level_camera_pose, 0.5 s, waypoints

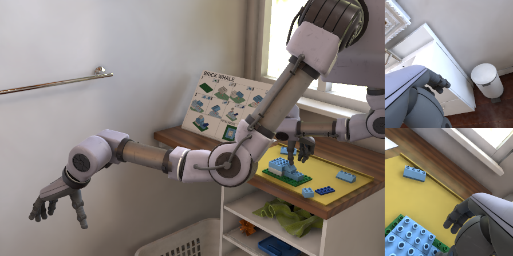R 391 688 1586, -3 100 -2, 77 4 64, 40, tips 15 20 124, 23 75 126, 5 75 125, -11 40 66, -27 38 59. L -311 606 1019, 0 100 0, 89 0 -46, 96, tips 15 12 123, 26 -105 124, 5 -106 125, -16 -106 122, -40 -102 103. Base. Camera 758, 0 34 94, 100 -1 0
R598672646497600498577504564040t500500500i500500500m500500500r500500500l500500500 L422651505500600500589500454096t500500500i500500500m500500500r500500500l500500500 B500500500

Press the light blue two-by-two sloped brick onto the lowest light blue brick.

R598672647500600500577500563042t502498501r500500499
